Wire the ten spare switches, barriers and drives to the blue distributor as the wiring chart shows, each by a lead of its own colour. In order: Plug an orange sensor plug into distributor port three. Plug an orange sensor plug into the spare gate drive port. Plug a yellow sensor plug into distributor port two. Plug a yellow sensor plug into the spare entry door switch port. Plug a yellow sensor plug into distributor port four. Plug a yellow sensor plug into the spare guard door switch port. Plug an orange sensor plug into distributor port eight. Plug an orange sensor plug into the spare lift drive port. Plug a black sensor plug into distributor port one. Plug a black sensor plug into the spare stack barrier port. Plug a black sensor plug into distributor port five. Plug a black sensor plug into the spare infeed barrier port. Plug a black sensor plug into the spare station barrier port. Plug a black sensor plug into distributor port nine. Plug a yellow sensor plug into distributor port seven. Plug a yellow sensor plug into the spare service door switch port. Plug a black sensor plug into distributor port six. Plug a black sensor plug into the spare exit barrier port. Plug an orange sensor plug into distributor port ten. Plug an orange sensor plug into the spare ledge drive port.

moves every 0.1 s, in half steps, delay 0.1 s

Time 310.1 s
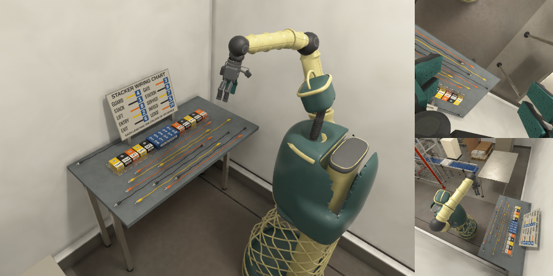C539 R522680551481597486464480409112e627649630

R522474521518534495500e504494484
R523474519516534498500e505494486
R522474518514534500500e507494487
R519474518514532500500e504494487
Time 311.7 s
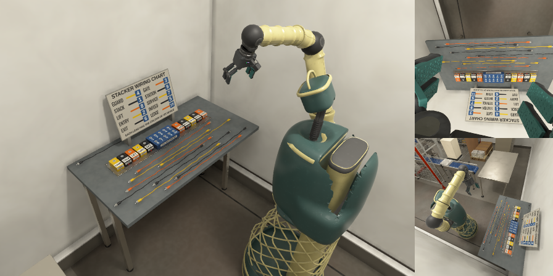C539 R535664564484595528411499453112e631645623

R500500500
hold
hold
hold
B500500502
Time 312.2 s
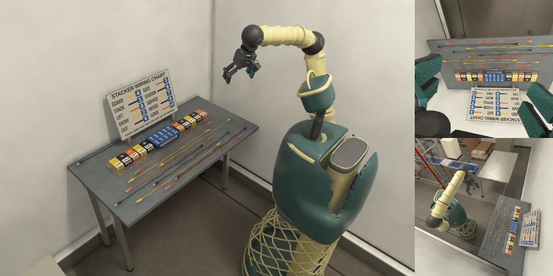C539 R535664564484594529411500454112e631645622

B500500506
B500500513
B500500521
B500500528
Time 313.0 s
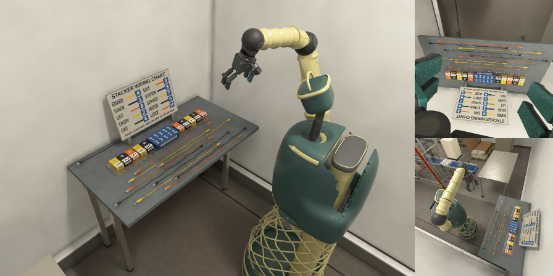C539 R533664552481594527417500444112e620645620

R499500499 B500500558
B500500563
B500500568
R500500497 B500500572
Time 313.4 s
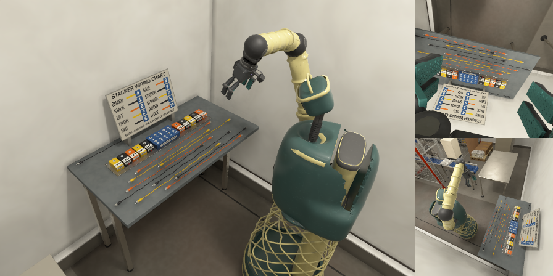C539 R531664531476594523429500429112e605645615

B500500575
B500500577
B500500580
B500500582
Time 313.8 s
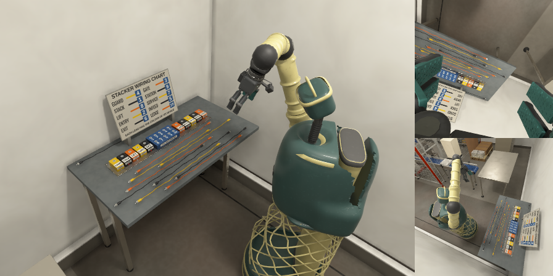C539 R535664506472594517447500415112e587645605

B500500582
B500500583
B500500582
B500500581
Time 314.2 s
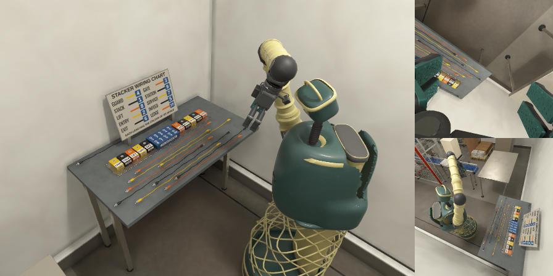C539 R543664483469594511467500406112e571645589

B500500580
B500500578
B500500575
B500500572
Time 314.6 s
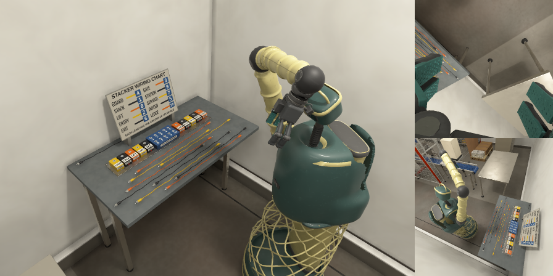C539 R561664458467594502495500400112e560645570

B500500568
B500500563
B500500558
B500500553
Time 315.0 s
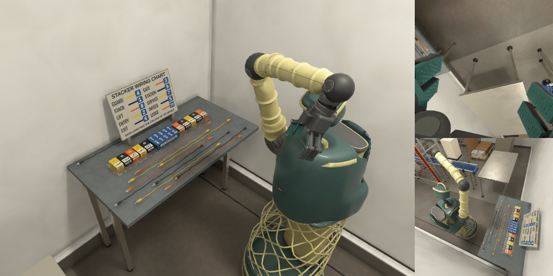C539 R579664443467594495516500401112e554645553

B500500548
B500500542
R499500501 B500500535
B500500528
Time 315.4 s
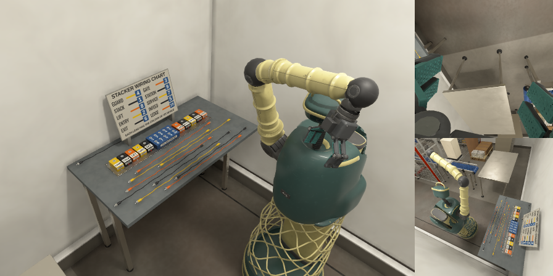C539 R593664435468594490530500405112e552645540

B500500521
B500500514
R499500501 B500500507
B503500502
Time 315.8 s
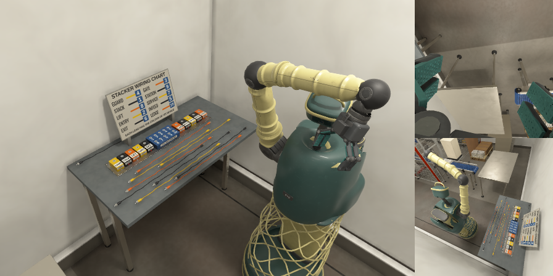C539 R600664432469594488537500407112e552645534

B509500500
B518500499
R497502494 B527500499
B536500500
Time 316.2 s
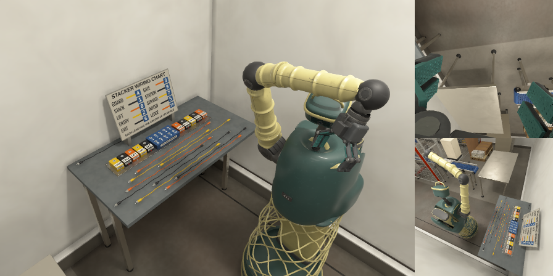C539 R597664430469594487537500407112e548645531

B544500500
B550500500
B556500500
B561500500
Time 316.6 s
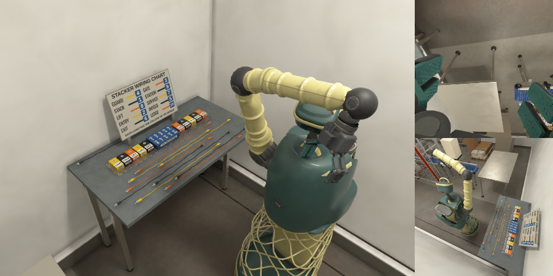C539 R583664418469594487537500407112e534645518

B565500500
R499500499 B568500500
B569500500
B568500500
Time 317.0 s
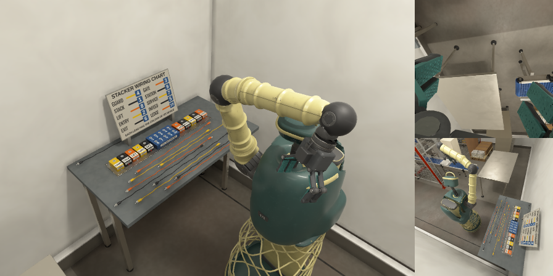C539 R561664399469594487537500407112e513645500

B567500500
B564500500
B560500500
B555500500
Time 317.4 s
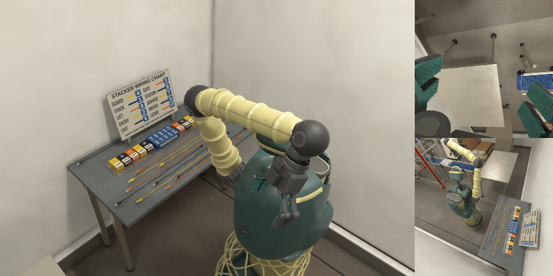C539 R539664379469594488537500407112e491645481

B548500500
B541500500
B533500500
B524500500
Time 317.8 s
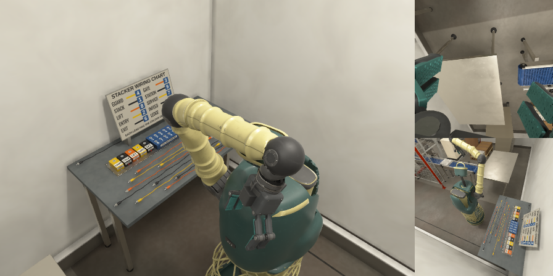C539 R522664365470594488537500407112e474645466

B515500500
hold
B501500496
B500500489
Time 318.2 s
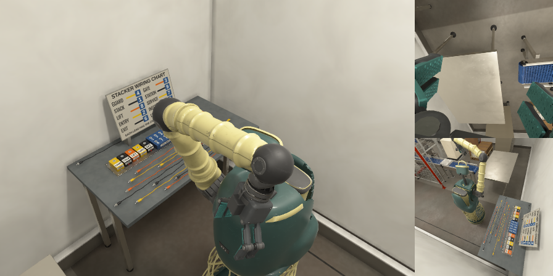C539 R517664360470594488537500407112e469645462

B499500481
B499500473
B500500465
B500500458
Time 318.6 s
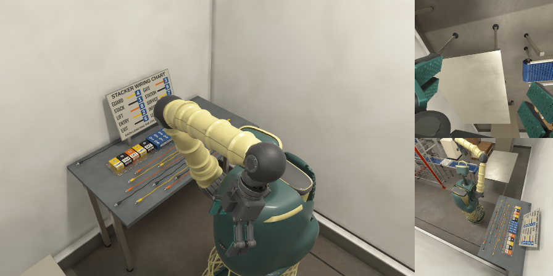C539 R512664363469594489532500405112e469645466

R499500501 B499500452
R499500501500502500500 B500500446
B500500440
B500500435
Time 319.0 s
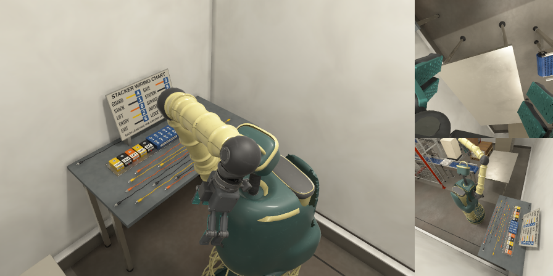C539 R498664371467594494517500402112e471645479

R500500500 B500500431
B500500427
B500500423
B500500421
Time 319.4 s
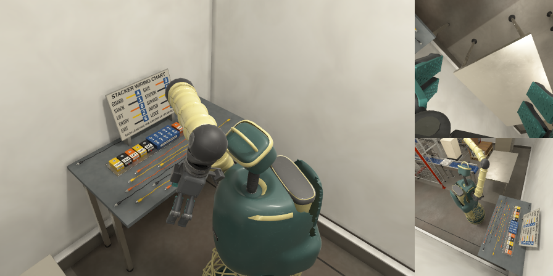C539 R480664385467594501496500400112e476645497

B500500419
B500500418
B500500418
B500500419
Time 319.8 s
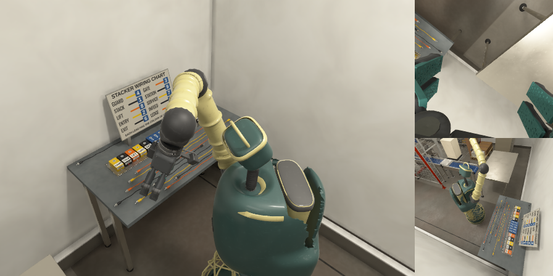C539 R463664407468594509471500404112e488645516

B500500421
B500500423
B500500425
B500500429
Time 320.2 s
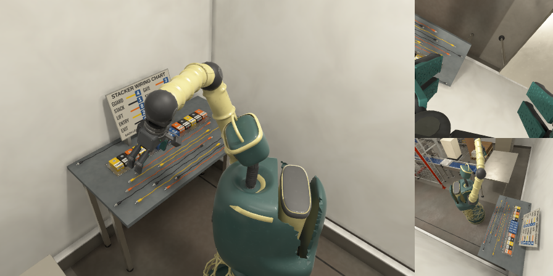C539 R453664432472594517449500414112e503645532

B500500434
B500500439
B500500444
B500500450
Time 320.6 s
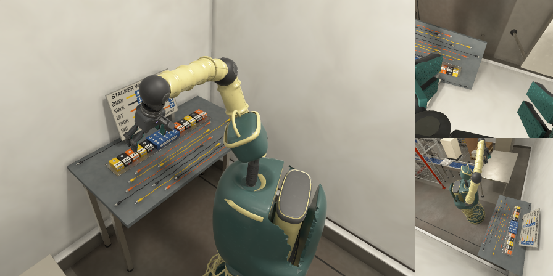C539 R449664454476594522432500426112e518645542

B500500457
B500500464
R500500497 B500500471
B500500479
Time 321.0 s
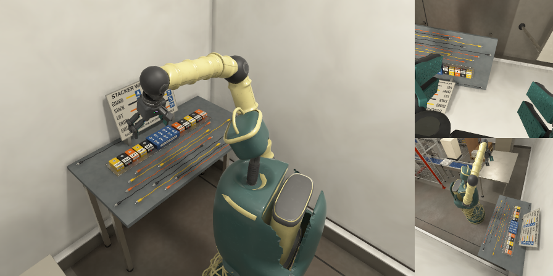C539 R449664469479594525423500436112e530645546

B500500486
R500500497
hold
hold
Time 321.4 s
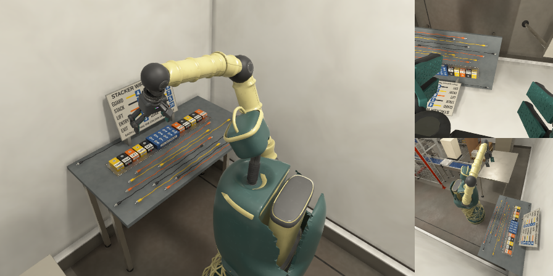C539 R449664474480594526420500440112e534645547

hold
hold
hold
R500494500e500494500
R500480500e500480500
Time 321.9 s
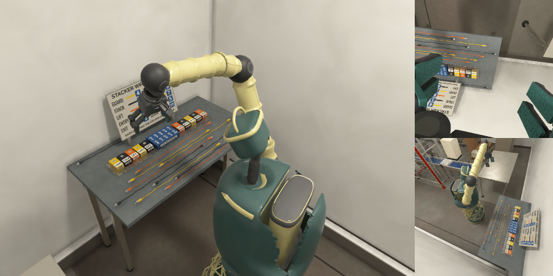C539 R449664474480594526420500440112e534645547

R501466499e500466500
R501454499e500458497
R499448499e501456496
R499452499e501456496
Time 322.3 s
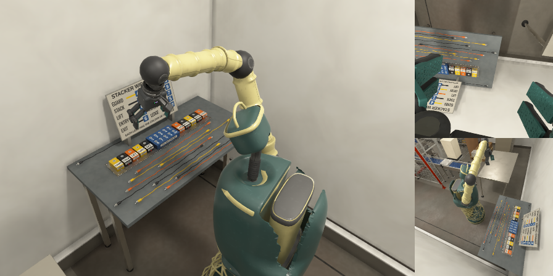C539 R449657474480594526420500440112e534638547

R500456500e501458499
R500458500e500460500
R500460500e499460501
R500462500e500460503
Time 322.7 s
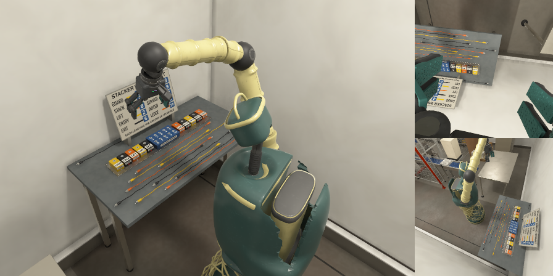C539 R449646474480594526420500440112e534629546

R500460500e501460501
R500460500e500460500
R501464499e499460501
R501474499e497462506
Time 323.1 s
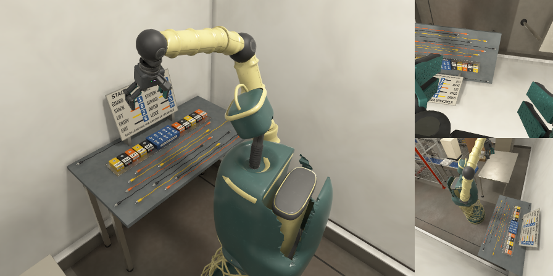C539 R449637474480594526420500440112e534620547

R500488500e499478504
hold
hold
hold
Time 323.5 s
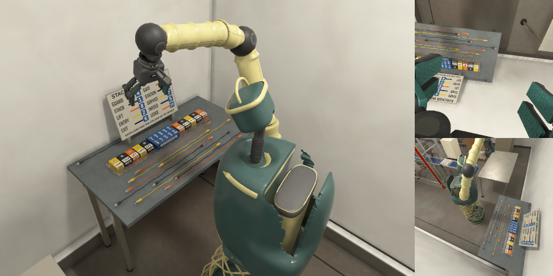C539 R449634474480594526420500440112e533615547

hold
R496514507496504499460
R491534519490508496460
R484556534481514493460e487520554
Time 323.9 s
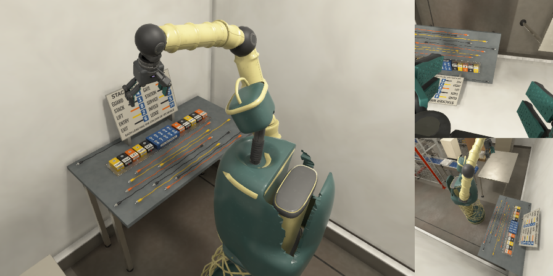C539 R449637474481595525419499442104e533615548

R480574547476518491466e482530574
R475590556470522491500e484538587
R475600559466526490500e486546597
R476604560466528487500e485552601
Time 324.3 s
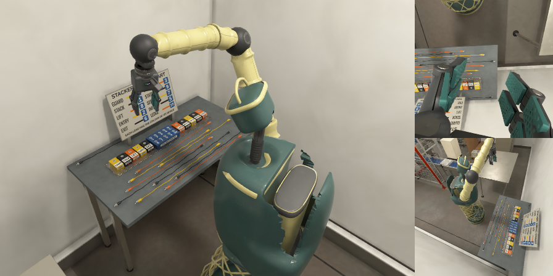C539 R444654485490599508411495455060e530621563

R473604560466526487500e487556601
R472604562464526488500e492562599
R473604560466526490500e496570598
R473604560466526490500e496574595
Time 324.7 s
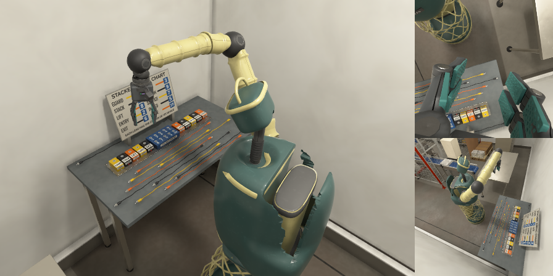C539 R438678498499598483403495476060e528634585

R473604560466526487500e498578592
R473604560466526487500e501582589
R473604560466528490500e507586586
R473602560466528490500e508590582
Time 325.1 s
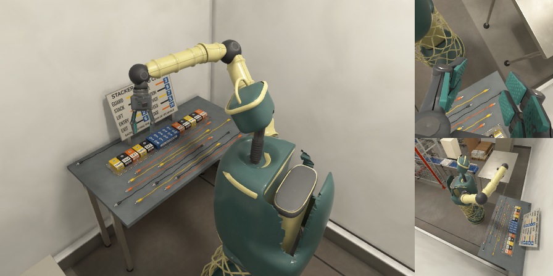C539 R432701511502591458400501497060e527651605

R475602562467526488500e509594578
R472604562467526488500e512598572
R471604560466528490500e515600566
R473604560467526491500e517602560
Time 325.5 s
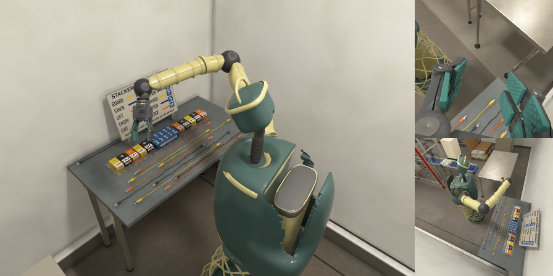C539 R425724525499577436402512516060e528672622

R473604560470526491500e519604556
R473604560471526492500e520602549
R473604560473524497500e524596542
R472604562480522501500e522592535
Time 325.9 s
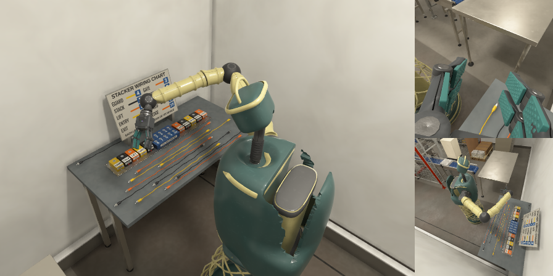C539 R420744537491562422407523529060e532694634

R472602562485522505500e522588529
R472604562489522509500e522580523
R471604560493520513500e520578519
R471604560499518516500e520578516
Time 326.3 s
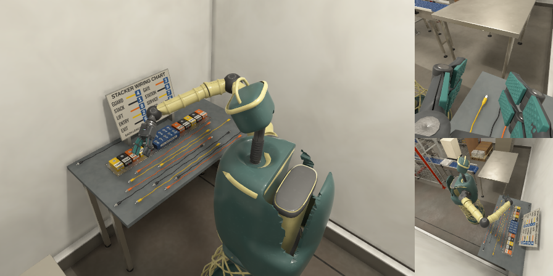C539 R412770553474550417413525542060e537714641

R472604562500518517500e520580514
R472604562502518518500
R472604562503518520500
R469602562503518520500e519586504
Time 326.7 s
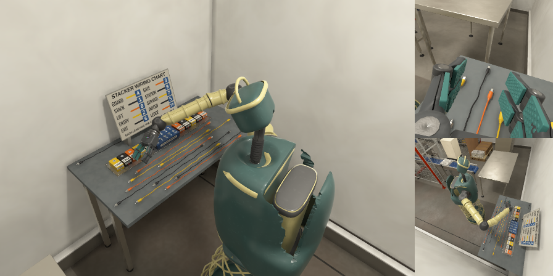C539 R406793567457545422417515553060e540731644

R469600562502518518500e517596500
R473590555502516516500e517586497
R479576546503514514500
R484554532503512511500
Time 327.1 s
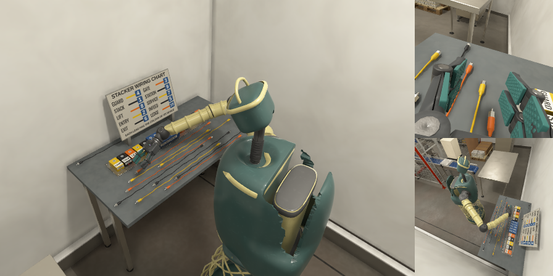C539 R400815580443540428423504563060e544751644

R488532519502508507500
R492514509
R497504500
hold
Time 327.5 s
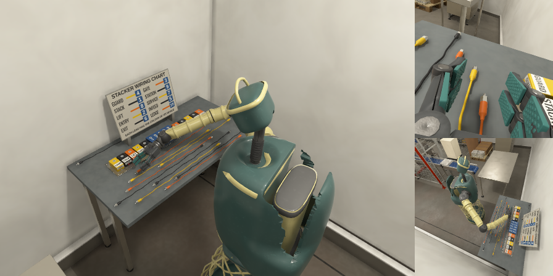C539 R398822584438538431426501567060e545759643

hold
hold
hold
R494510503499498501462
R490520507
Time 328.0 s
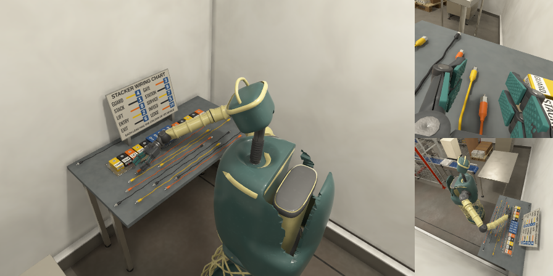C539 R398821584438538431426500567060e545759643

R488528513500496500500
R486530515
R492530509
R497522500
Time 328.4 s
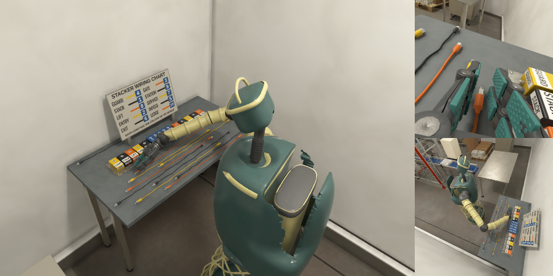C539 R395827586440537429424500565022e541763641

R500512497
hold
R500500500
hold
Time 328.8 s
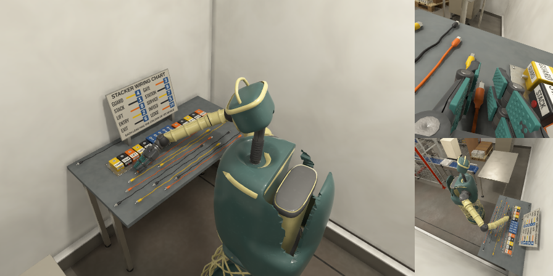C539 R395830587440537430424500565022e541765641

hold
R500500500500498500500
hold
R500502497
R501506499
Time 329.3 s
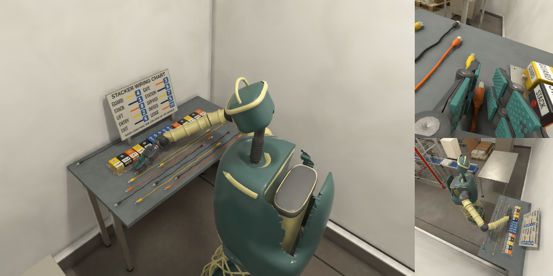C539 R395830587440537429424500565022e540765641

R500506500
R500504500e504508498
R499504499e504508498
R500506500
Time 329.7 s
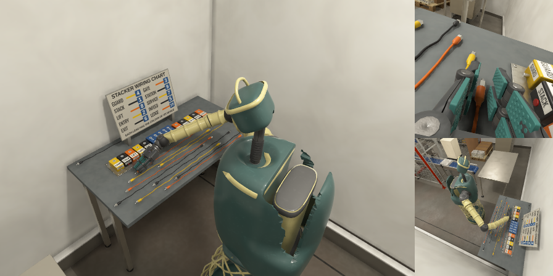C539 R395832587440537429424501565022e540766640

R500500500
hold
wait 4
R500500500500500500490
R500500500500500500478
